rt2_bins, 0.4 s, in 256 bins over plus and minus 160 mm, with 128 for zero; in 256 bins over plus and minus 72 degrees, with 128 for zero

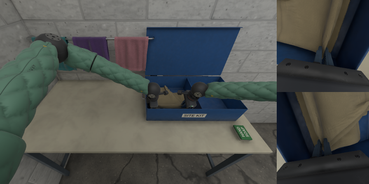R 693 -323 86, 24 14 -96, 97 -3 23, 8. L 691 -112 87, 24 -13 -96, -97 -3 -24, 8. Base. Head 0 43. Camera 150 -4 737, 72 0 -69, 0 -100 0

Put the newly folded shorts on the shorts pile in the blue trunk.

0 123 128 135 128 131 129 237 123 128 135 128 131 128 245 128 128 128 128 128
